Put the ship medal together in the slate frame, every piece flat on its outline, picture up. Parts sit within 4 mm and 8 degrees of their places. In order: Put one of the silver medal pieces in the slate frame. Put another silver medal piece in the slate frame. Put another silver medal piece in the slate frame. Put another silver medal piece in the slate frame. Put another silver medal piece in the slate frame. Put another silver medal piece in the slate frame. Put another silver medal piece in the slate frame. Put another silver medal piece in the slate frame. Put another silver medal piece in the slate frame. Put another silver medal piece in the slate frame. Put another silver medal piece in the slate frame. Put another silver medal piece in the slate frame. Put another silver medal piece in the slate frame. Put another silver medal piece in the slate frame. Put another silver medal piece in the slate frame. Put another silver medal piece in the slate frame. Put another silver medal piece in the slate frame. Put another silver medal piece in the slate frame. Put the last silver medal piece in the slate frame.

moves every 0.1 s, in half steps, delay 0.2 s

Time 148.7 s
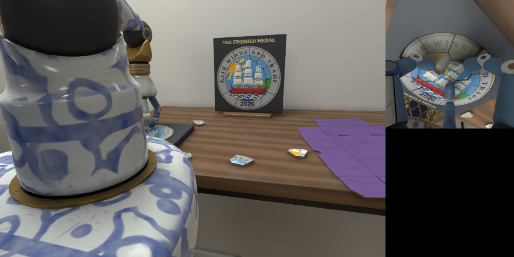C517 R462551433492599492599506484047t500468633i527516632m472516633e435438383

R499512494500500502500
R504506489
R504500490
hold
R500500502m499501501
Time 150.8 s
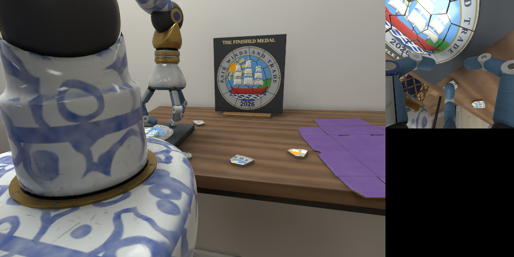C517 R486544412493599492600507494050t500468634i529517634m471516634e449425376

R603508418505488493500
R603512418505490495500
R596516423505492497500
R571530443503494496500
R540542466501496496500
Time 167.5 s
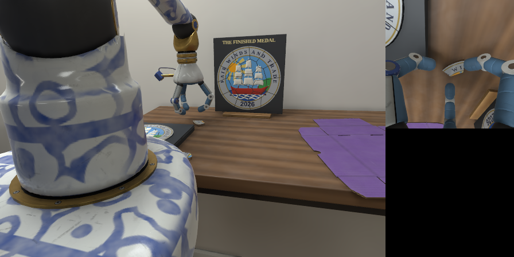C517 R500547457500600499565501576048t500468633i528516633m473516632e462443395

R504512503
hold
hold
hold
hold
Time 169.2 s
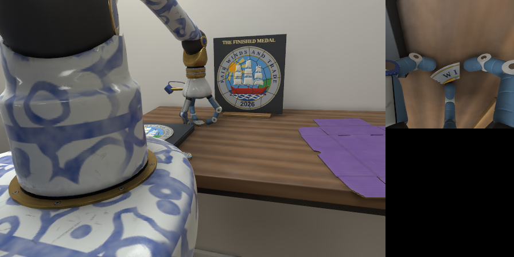C517 R504557458500600500567500574048t500468632i528516632m473516632e466452401

Ri496498501m504498501
Rt500505501i496498501m504498501
hold
Rt500504500i496498500m504498500
Rt500498500i496498500m504497500
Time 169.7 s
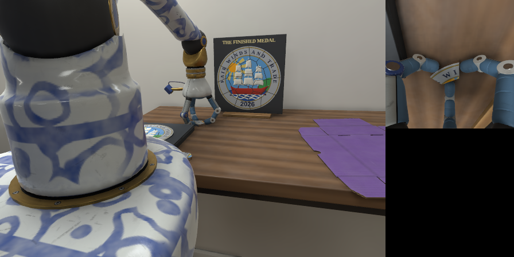C517 R504557459500600500567500574035t500474632i522513632m478513632e466452401

Rt500499500i499500500m501499500
Rt500502499i497498499m504497498
Rt500506497i494497496m507496496
Rt500507497i493496496m508495495
Ri492495497m508495496
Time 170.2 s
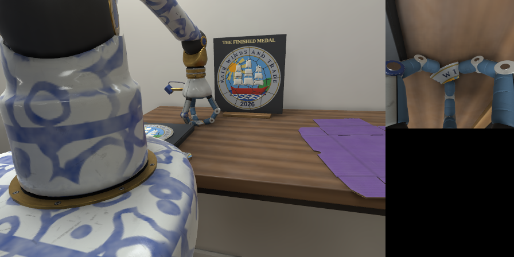C517 R504557459500600500567500574031t500475632i520511632m480511632e466452401

Rt500507498i493496497
Rm507494496
Rt500506498i494496497
hold
R502502500
R502492500
R500478500500502500500
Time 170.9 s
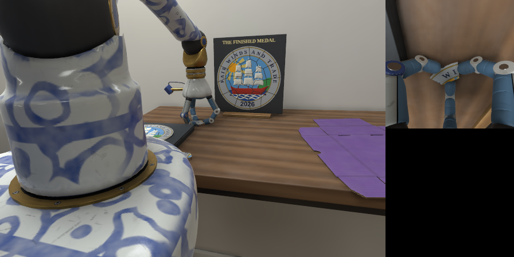C517 R504558458500600500567500574029t500476632i519511631m482511631e466452401

R494454497500514500500i495496497m505494497
R481438493500530500500t500504498i497497498m504495498
R446444481502556500500t500505498i496496498
R412462469502580498500i495496497m505494496e414464467
R395478464500592498500t500506497i494495497m506494496
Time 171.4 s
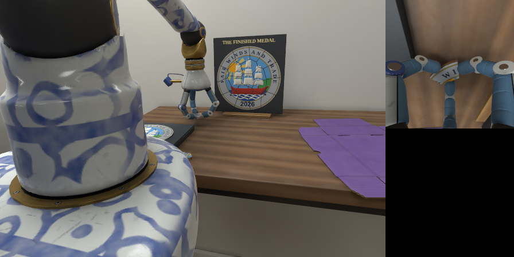C517 R502550458500600500575500567029t500476632i519511631m481511632e464448398

R395490464500596500500i494495496m507494495
R397498462500598500500
R395502462500596500500
R393508461500588500500t500507497m506494496
R401514465500576500500e422510460
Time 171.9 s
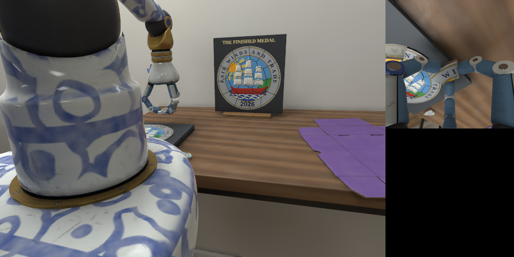C517 R477545449500600501600500493029t500476632i519510632m481511632e442440388

R433526476500550500500e445518478
R468532488498524500500e472520495
R492524497e493514505
R498508500500502502500
hold
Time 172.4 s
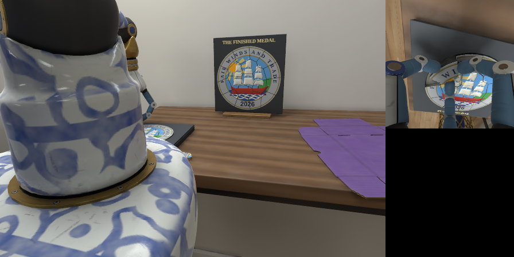C517 R456550441500600500581500441029t500476632i519510632m481511632e425443380

hold
R501504496
R501508494502502502500
R501508494
Rt500505497i496496497m504495497
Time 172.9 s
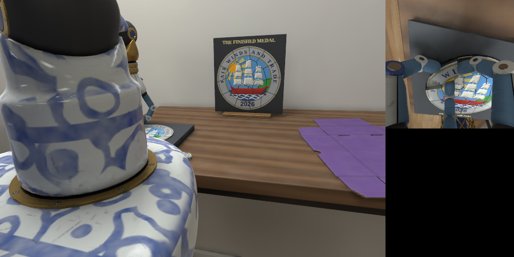C517 R456551441500600500580500440029t500476632i519510632m481511632e426443381

R500502500t500502499i499499499m502498499
R500500500t500499500i501500500m499500500
Rt500499500i501501500m499501500
Rt500498500i501501500m498501500
Rt500498500i502501500m498501500
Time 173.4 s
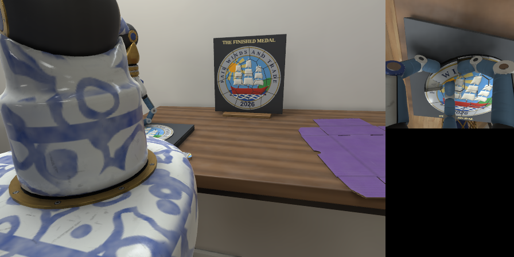C517 R456553440499600500580501440031t500475632i519510632m481511632e426443381

Rt500493501i507505501m493504501
Rt500495500
Ri506504500m494503500
Rm496502500
Ri502501500m497502500
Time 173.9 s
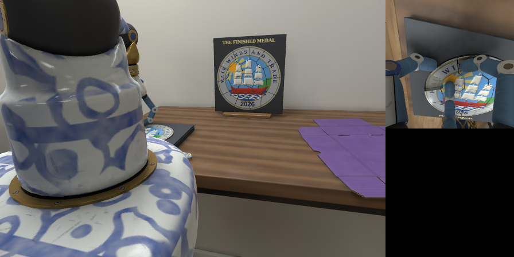C517 R456552440499600501580501440043t500469633i525514632m476514632e426443381

hold
hold
R500486498t500505500i495497500m505497500
R503472494500498500500t500510500i491495500m509495500
R517464474502486502500t500501500i498499499m503498499
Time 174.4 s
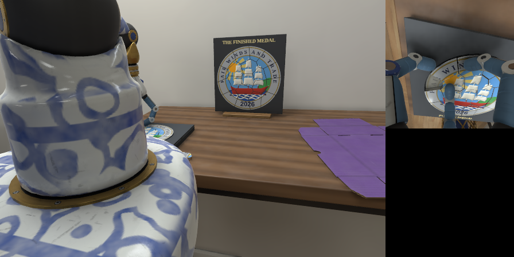C517 R456552440499600500580501440048t500468632i528516632m472516632e426443381

R535466449503468505500t500504498i494496497m507496497
R554472424503448509500t500503500i497498500m503498500
R563478407504434513500t500502500i498499500m501499500
R568486400501422516500t500503499i496498499m503498499e592436475
R568490398499416518500t500502500i499500501m501500501e592452485
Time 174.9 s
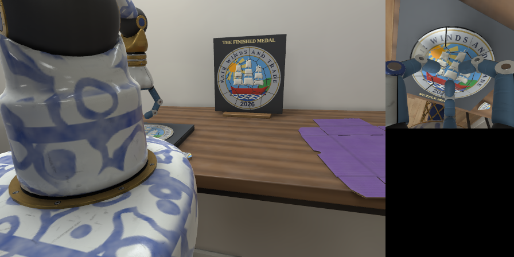C517 R464544429494600502593507464030t500476632i520511631m480511631e433431375

R568496400497414520500t500501500i498499500m502499500e586468495
R568502400495414519500t500500501i501501502m500500502
R568506402491420517500t500501500i498499500m502499500
R563508407491428515500t500500501i501500501m499500501
R552508422492446511500
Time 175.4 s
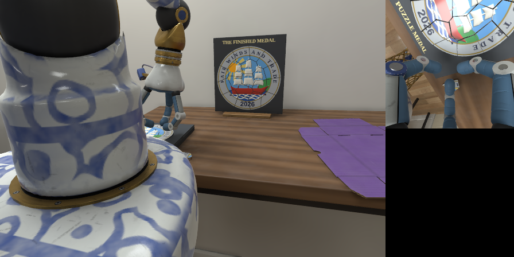C517 R481543403479598493591522536027t500478632i518511632m482511632e456419371

R538506444493466505500
R522504469496484501500
R508502489498494500500
hold
R500500500498500500500
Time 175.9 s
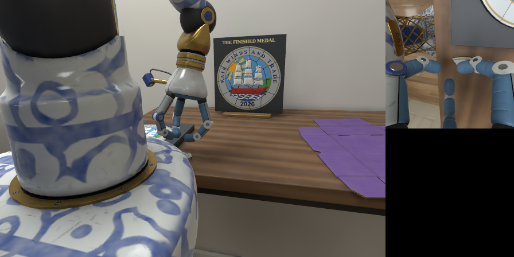C517 R492544387478596481571529564028t500478633i519511633m481511632e466419372

hold
hold
R493510483
R486522463
R483530457
